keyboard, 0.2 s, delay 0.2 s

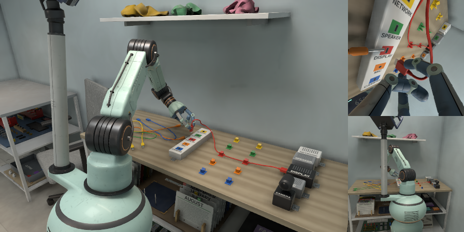R 69 514 1132, 61 59 -53, 45 -81 -38, 24, tips 0 28 102, 14 -4 143, -17 1 146. Base. Camera 622, -1 37 93, 100 3 0

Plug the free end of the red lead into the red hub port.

> f1 x15
